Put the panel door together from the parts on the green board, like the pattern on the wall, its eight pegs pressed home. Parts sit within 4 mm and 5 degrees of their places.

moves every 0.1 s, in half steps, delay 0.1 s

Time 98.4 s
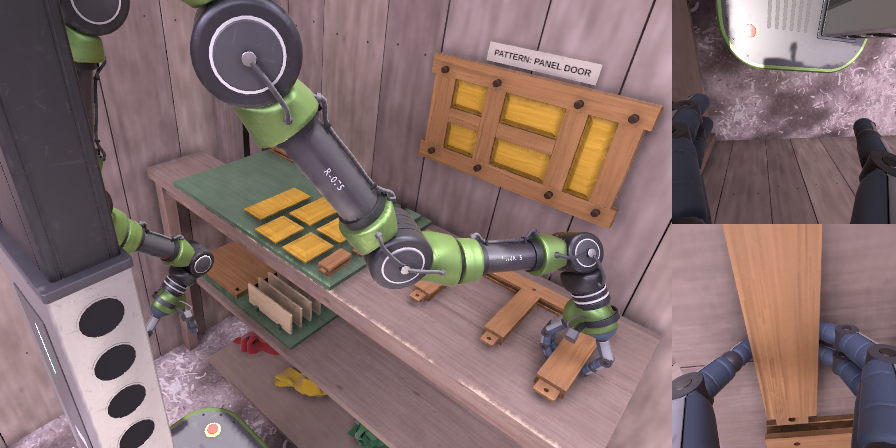C533 R625681409498600501428498569050t500467645i512534646m488533646e529614403 L402744473488598487432483429126t500575645i512426647m488426647e380628451

R505500520
R509500521
R514500520
R516500520
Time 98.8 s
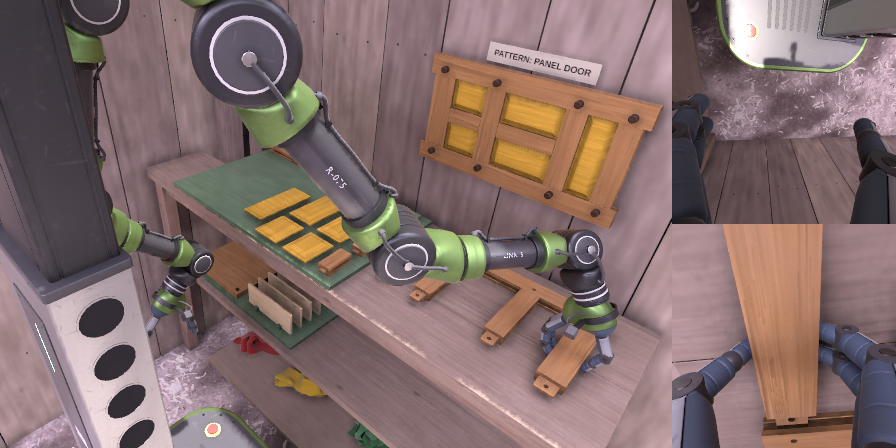C533 R626681411498600501428498569050t500466645i512534646m488533646e531613404 L402744473488598488432483429126t500575645i512426647m488426647e380628451

R518498521
R518498521
R516498518
R513498515
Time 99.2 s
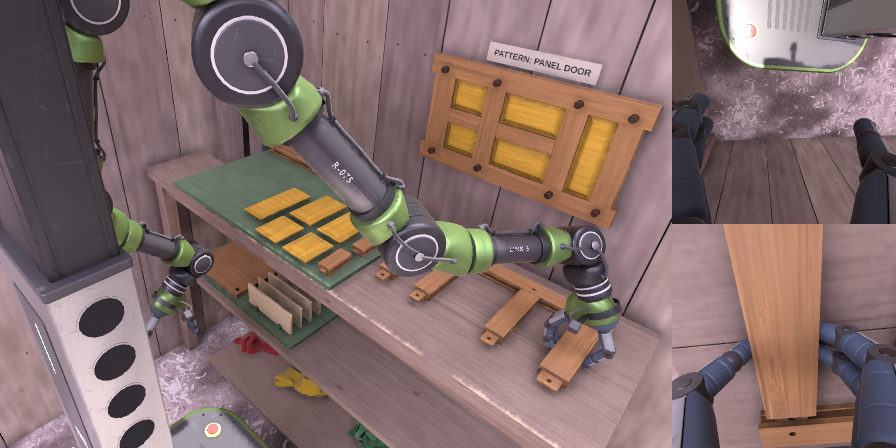C533 R629681415498600501428498569050t500466645i512534646m488533646e535609406 L402744473488598488432483429126t500575645i512426647m488426647e380628451

R508500510
R505500505
Rt500509499i500493500m500492499
Rt500503500i500498500m500497500
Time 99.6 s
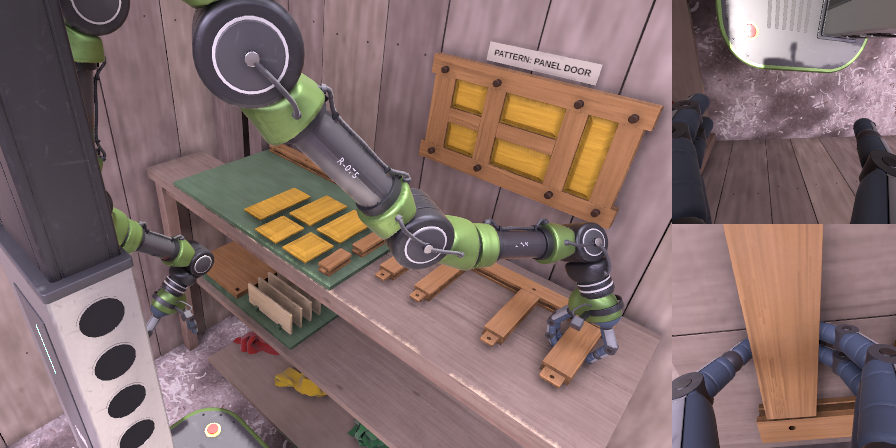C533 R631681417498600501428498569050t500467645i512534646m488533646e537607407 L402744473488598487432483429126t500575645i512426647m488426647e380628451

Rt500499500i500501500m500501500
Rt500498500i500502500m500502500
Rt500497500i500503500m500503500
Rt500496500i500504500m500504500
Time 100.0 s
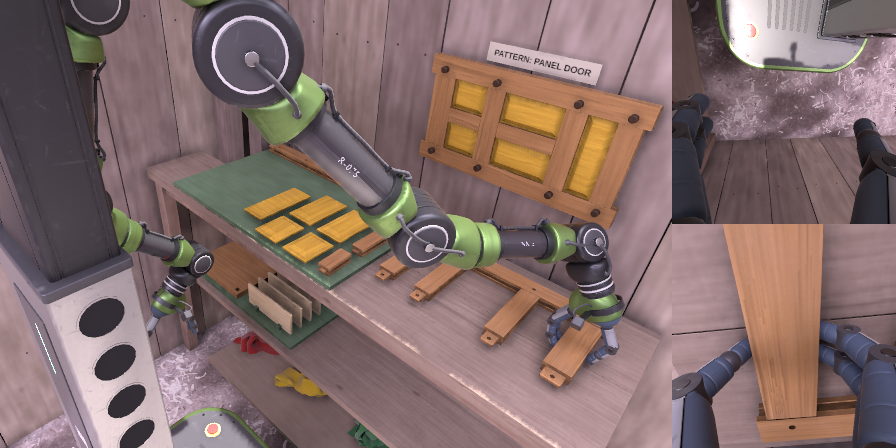C533 R631682417498600501428498569054t500464645i512536646m488535646e537607407 L402744473488598487432483429126t500575645i512426647m488426647e380628451

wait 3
Rt500499500
Rt500499500
R498490501t500499500
R498480501
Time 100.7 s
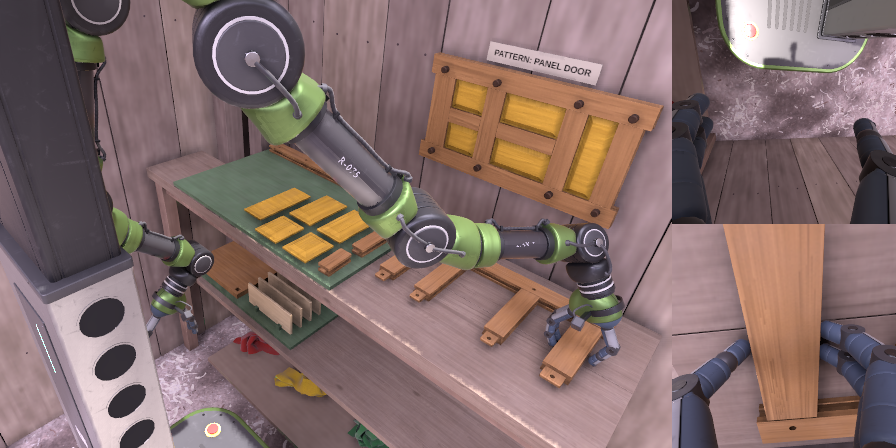C533 R631682417498600501428498569061t500461645i512539646m488539646e537607407 L402744473488598487432483429126t500575645i512426647m488426647e380628451

R498464501m500501500
R498448500
R496434499
R496428499
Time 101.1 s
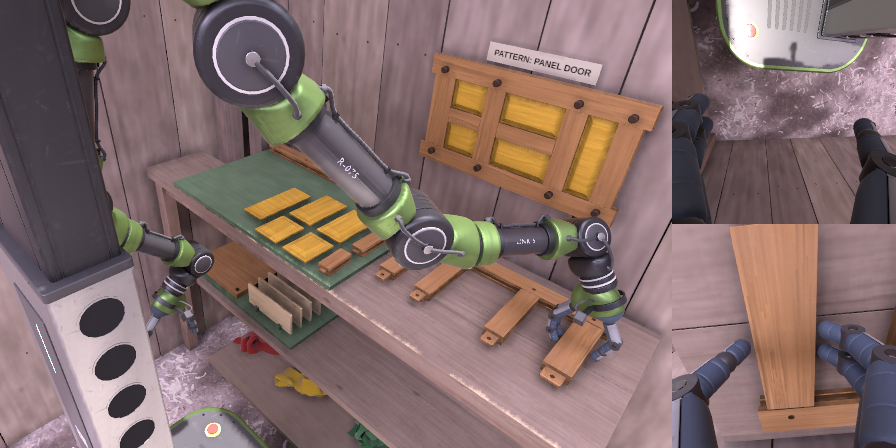C533 R631679417498600502428498569062t500460645i512539646m488539646e537607407 L402744473488598487432483429126t500575645i512426647m488426647e380628451

R496436499
R498450500
R498470500
hold
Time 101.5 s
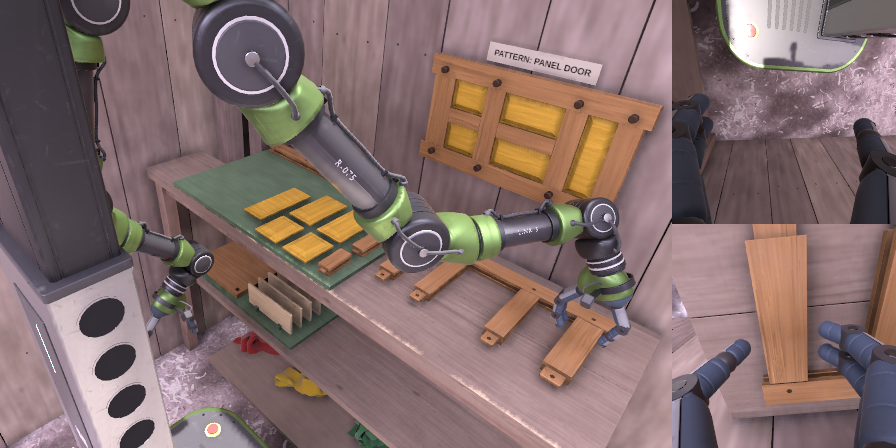C533 R631668417498600502428498569062t500460645i512539646m488539646e535609407 L402744473488598488432483429126t500575645i512426647m488426647e380628451

hold
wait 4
R496496501
hold
hold
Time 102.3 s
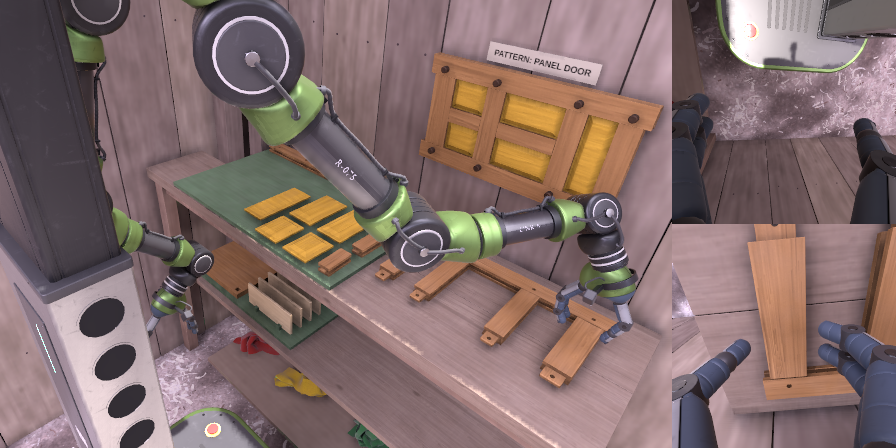C533 R631666417498600501428498569062t500460645i512539646m488539646e536608407 L402744473488598488432483429126t500575645i512426647m488426647e380628451

hold
hold
R488498516500510500500t500491500i500508500m500508500
R475498533500522500500t500485500i500515500m500515500
R453498565500542500500m500513500
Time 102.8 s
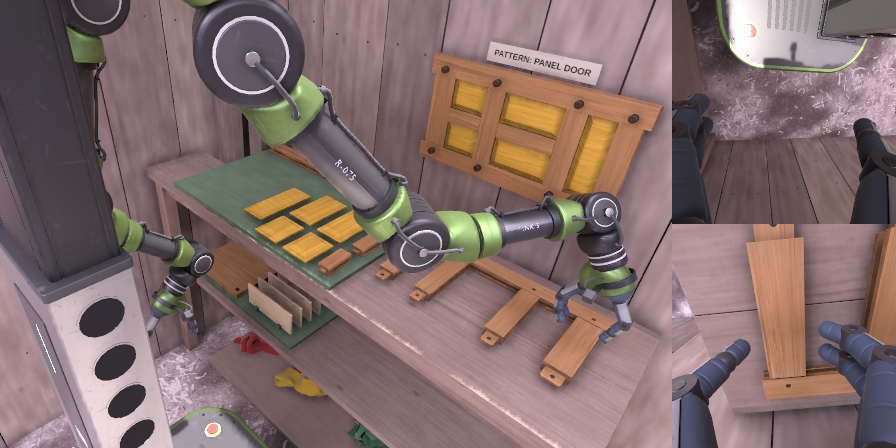C533 R631666417498600502429497570066t500458645i512541646m488541646e535609407 L402744473488598488432483429126t500575645i512426647m488426647e380628451

R435498591500558498500
R420498608507570489500
R414498617513576479500
R412498615521578472500
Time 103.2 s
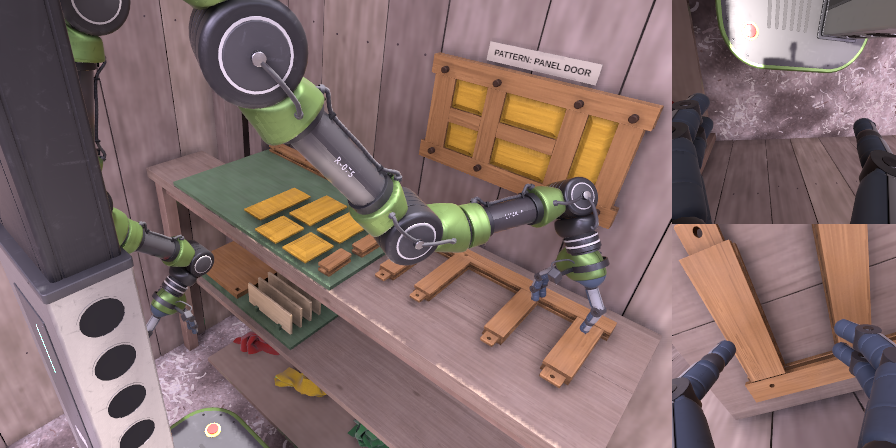C533 R622666430500600503450498587091t500446645i512553646m488553646e532609413 L402744473488598488432482429126t500575645i512426647m488426647e380628451

R413498613526578467500
R416500607534578469500
R417500603540576473500
R419500597546574478500
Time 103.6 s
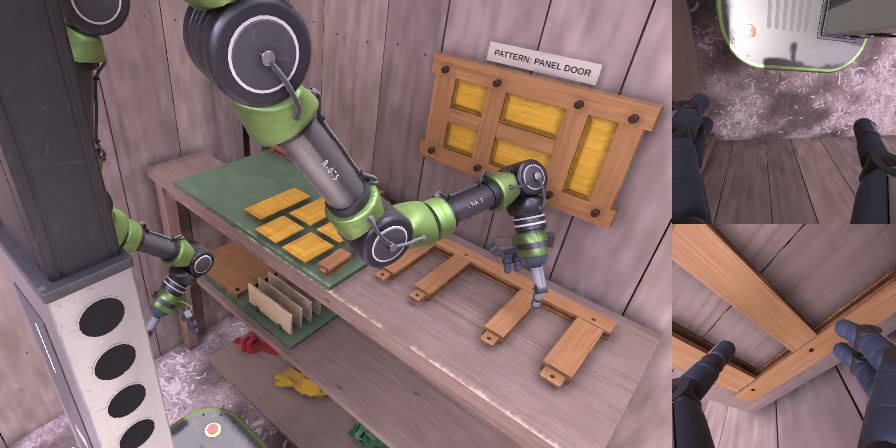C533 R609666449520597512490490599091t500445645i512554646m488554646e521616417 L402744473488598487432483429126t500575645i512426647m488426647e380628451

R419500596549572483500
R415500595553570492500
R413500596553568503500
R410500598553564511500
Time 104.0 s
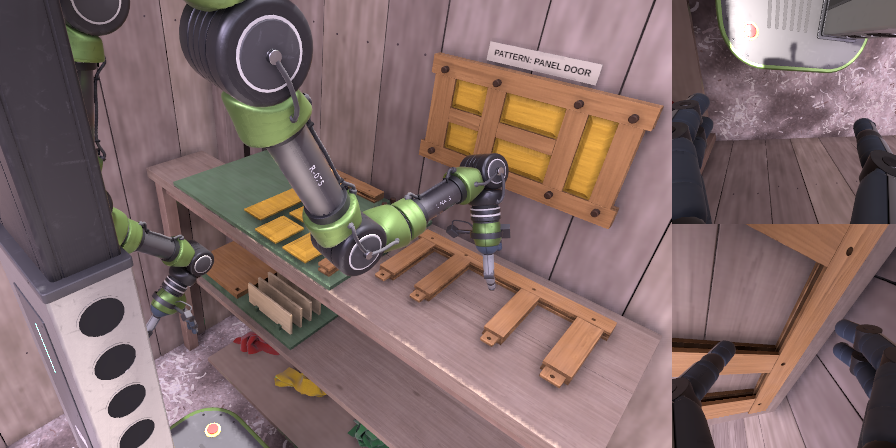C533 R598666463537590523522468592091t500445645i512554646m488554646e511621417 L402744473488598487432483429126t500575645i512426647m488426647e380628451

R407498601551558519500
R407498603547554526500
R407498605543552533500
R407498605535554542500
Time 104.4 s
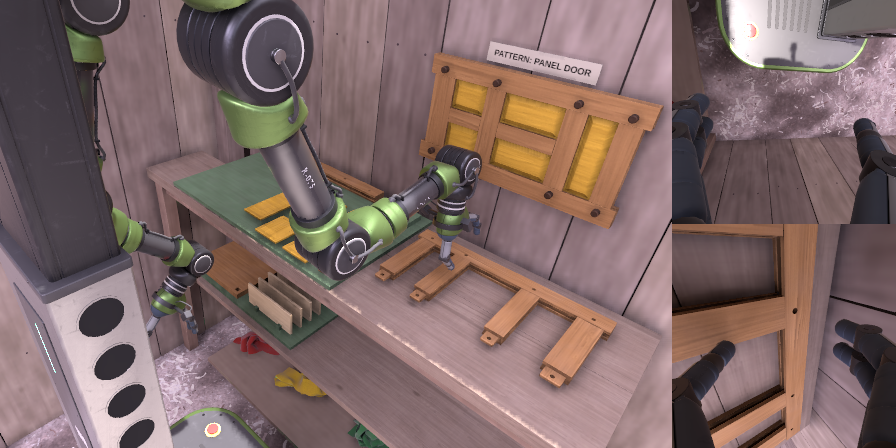C533 R584666479543584533553447566091t500445645i512554646m488554646e505623417 L402744473488598487432483429126t500575645i512426647m488426647e380628451

R407498603527556548500
R408496597518560552500
R407496586511564554500
R402496571501568554500
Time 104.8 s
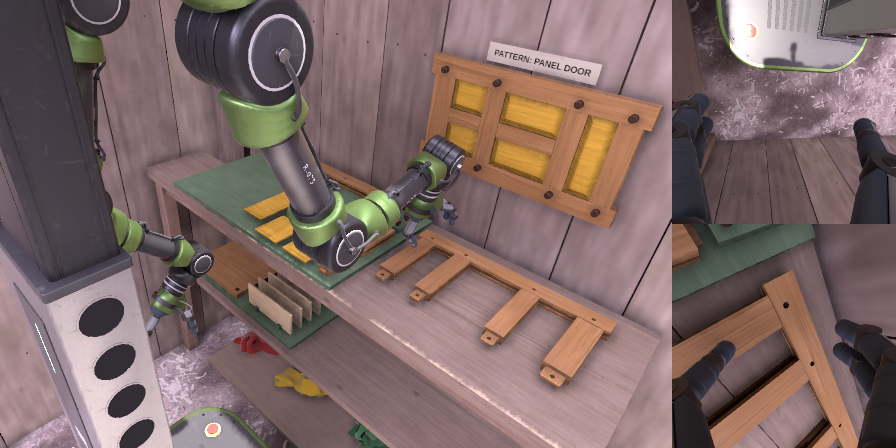C533 R568666498534587537583454532091t500445645i512554646m488554646e505621421 L402744473488598487432483429126t500575645i512426647m488426647e380628451

R398496557494572552500
R392496548486574550500
R387496540480576547500
R382496537474576541500
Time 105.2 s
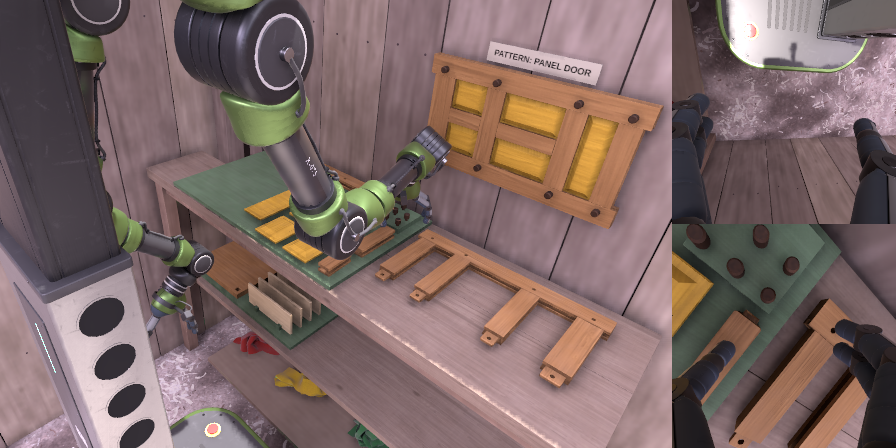C533 R551666509520595525598480496091t500445645i512554646m488554646e504619427 L402744473488598487432483429126t500575645i512426647m488426647e380628451

R380498537471578534500
R378498536473578526500
R380498535479574520500
R397498526487562511500
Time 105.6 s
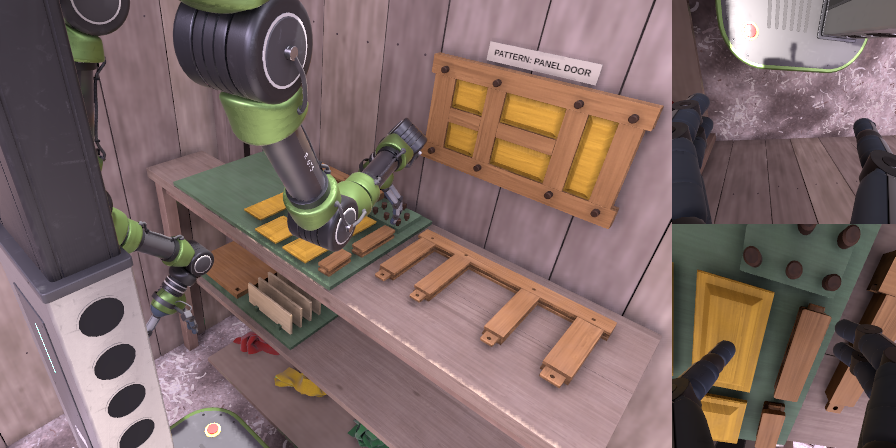C533 R535666514508599507592495462091t500445645i512554646m488554646e500619431 L402744473488598487432483429126t500575645i512426647m488426647e380628451

R422498518495546505500
R453498509500528502500
hold
hold
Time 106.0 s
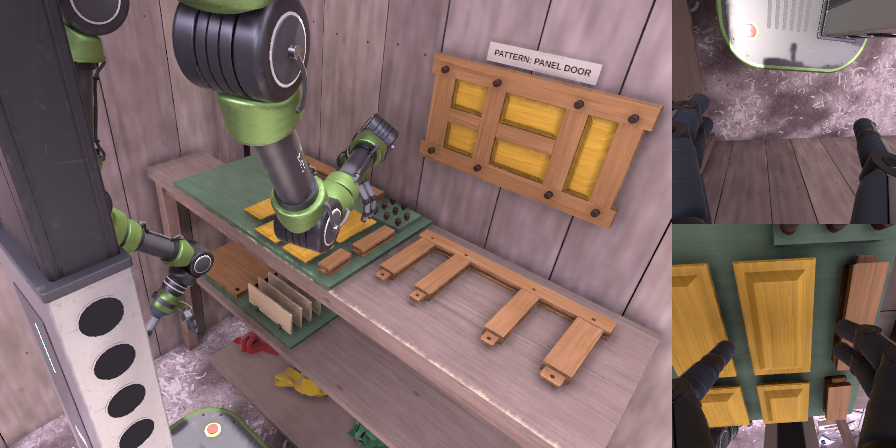C533 R518666519502600498574497433091t500445645i512554646m488554646e494621430 L402744473488598487432483429126t500575645i512426647m488426647e380628451

hold
hold
hold
hold
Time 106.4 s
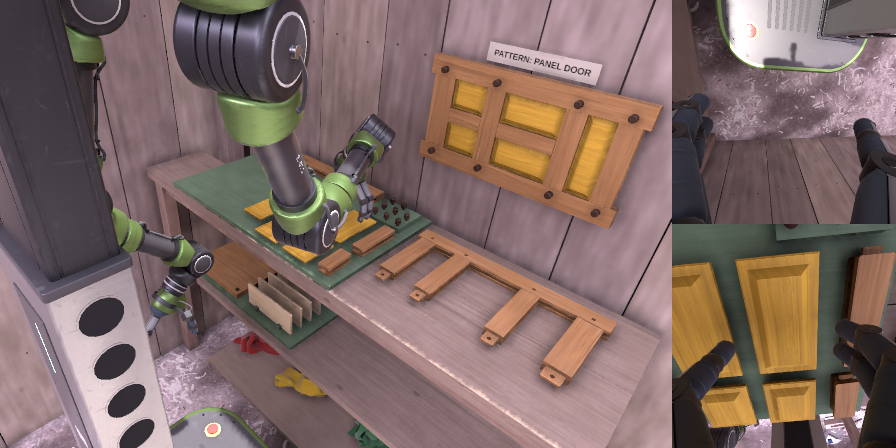C533 R518666519502600498572497431091t500445645i512554646m488554646e494621430 L402744473488598487432483429126t500575645i512426647m488426647e380628451

hold
R501500496
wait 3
R499508498500502500500
R500520498
